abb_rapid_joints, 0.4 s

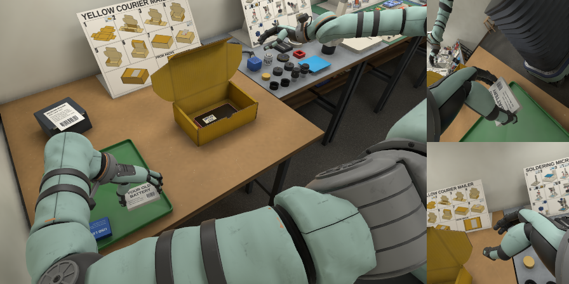R joints 60 68 -62 89 46 -19 118, 658 -245 186, 37 76 -53, 90 -44 0, 40, tips 12 13 104, 18 65 106, 3 66 105. L joints 42 75 -44 85 146 -91 -65, 441 358 84, 0 0 -100, 19 98 0, 71, tips 12 1 104, 18 -82 105, 3 -83 105. Torso joints 230. Base. Camera 49 453 647, 55 -43 -72, -62 -79 0
T_ROB_R: MoveAbsJ [59.9,68.1,-62.2,89.3,46.2,-18.7,117.8], vmax, fine, tool0;
T_ROB_R: g_MoveTo 39.8;
T_ROB_R: Set_thumb [12.5,13.1,104.3];
T_ROB_R: Set_index [18.2,65.3,105.7];
T_ROB_R: Set_middle [3.5,65.6,105.1];
T_ROB_L: MoveAbsJ [42.4,74.7,-44.5,85.0,145.7,-91.1,-65.3], vmax, fine, tool0;
T_ROB_L: g_MoveTo 70.7;
T_ROB_L: Set_thumb [12.3,1.2,104.2];
T_ROB_L: Set_index [18.0,-81.6,105.0];
T_ROB_L: Set_middle [3.4,-82.6,105.1];
Set_torso [230.4];
Set_base [0.0,0.0,0.0];

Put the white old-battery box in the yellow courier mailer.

T_ROB_R: g_MoveTo 39.4;
T_ROB_R: Set_thumb [12.6,12.6,104.3];
T_ROB_R: Set_index [18.2,65.2,105.7];
T_ROB_R: Set_middle [3.0,64.9,104.9];
T_ROB_L: MoveAbsJ [42.4,74.7,-44.4,85.4,145.5,-90.9,-65.0], vmax, fine, tool0;
T_ROB_L: g_MoveTo 56.1;
T_ROB_L: Set_thumb [13.6,-18.1,104.3];
T_ROB_L: Set_index [17.1,-68.4,106.1];
T_ROB_L: Set_middle [3.4,-76.1,105.3];
Set_base [-0.2,-0.2,0.0];
